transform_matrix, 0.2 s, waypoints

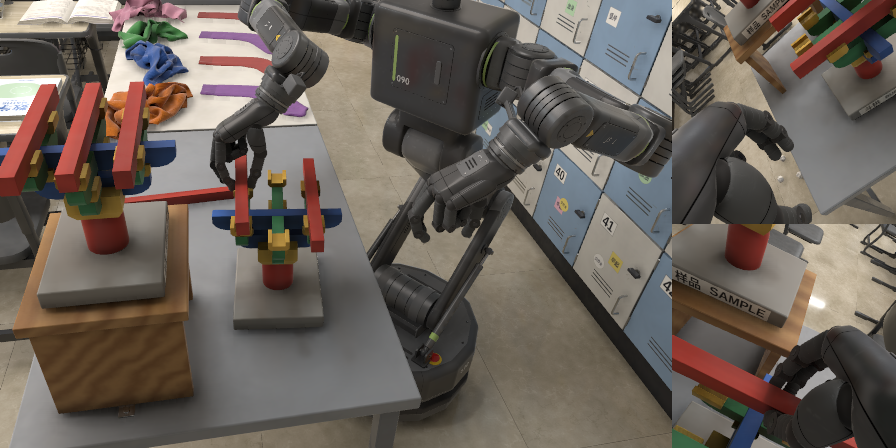R 636 13 1046, 17 19 -97, 76 -65 0, 15, tips 15 30 124, 23 61 125, 6 61 126, -10 42 56, -22 42 51. L 541 351 1072, 0 0 -100, -74 67 0, 50, tips 15 -14 125, 24 -79 125, 7 -79 125, -10 -40 66, -21 -39 59. Base. Camera 1171 640 1571, -63 -49 -60, -65 76 5
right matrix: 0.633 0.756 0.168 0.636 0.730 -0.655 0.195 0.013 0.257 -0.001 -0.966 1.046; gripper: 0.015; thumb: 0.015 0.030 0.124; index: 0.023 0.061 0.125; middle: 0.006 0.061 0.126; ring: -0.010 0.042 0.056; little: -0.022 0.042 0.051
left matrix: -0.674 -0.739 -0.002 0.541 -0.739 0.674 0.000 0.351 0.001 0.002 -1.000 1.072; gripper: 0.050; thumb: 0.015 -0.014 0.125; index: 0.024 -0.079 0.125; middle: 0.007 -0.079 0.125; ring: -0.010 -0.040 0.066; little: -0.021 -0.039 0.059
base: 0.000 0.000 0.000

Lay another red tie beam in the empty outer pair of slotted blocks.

right matrix: 0.670 0.721 0.178 0.642 0.697 -0.693 0.185 0.019 0.257 0.000 -0.967 1.038; gripper: 0.000; thumb: 0.016 0.044 0.121; index: 0.022 0.055 0.123; middle: 0.006 0.054 0.123; ring: -0.011 0.042 0.056; little: -0.021 0.042 0.051
left matrix: -0.674 -0.739 -0.002 0.541 -0.739 0.674 0.002 0.351 0.000 0.002 -1.000 1.072
